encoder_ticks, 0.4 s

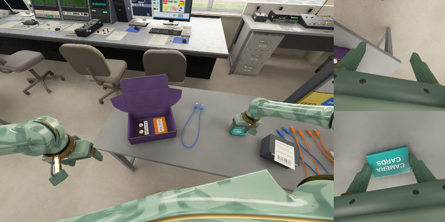R joints 51 73 -84 90 93 -65 53, 362 -477 16, -1 0 -100, 26 97 0, 73. L joints 102 62 -123 137 95 -83 100, 304 255 163, -1 1 -100, 1 100 1, 88. Torso joints 377. Base. Head -11 53. Camera 125 -15 626, 59 -12 -80, -20 -98 0
2631,2882,1095,3075,3110,1314,2654,73,3208,2758,644,3609,3133,1105,3189,88,377,0,0,2048,1918,2648

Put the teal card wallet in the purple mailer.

2696,2957,1137,3203,3171,1178,2655,70,3208,2758,644,3608,3133,1105,3188,88,377,0,0,2048,1918,2648
